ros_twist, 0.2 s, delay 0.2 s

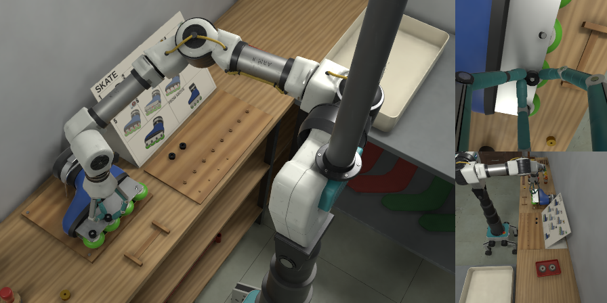R 500 149 93, 1 0 -100, -95 30 -1, 18, tips 0 -14 198, 13 12 199, -11 -10 194. Base. Camera -177 689 1487, 30 -52 -80, -84 -55 4

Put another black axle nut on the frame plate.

twist: {linear: {x: 0.000, y: 0.000, z: 0.000}, angular: {x: 0.00, y: 0.00, z: 0.00}}
gripper: {position: 0.037}
thumb: {thumb_x: 0.000, thumb_y: 0.011, thumb_z: 0.001}
index: {index_x: -0.011, index_y: -0.013, index_z: 0.001}
middle: {middle_x: 0.036, middle_y: 0.013, middle_z: 0.000}
cmd_vel: {linear: {x: 0.000, y: 0.000}, angular: {z: 0.00}}
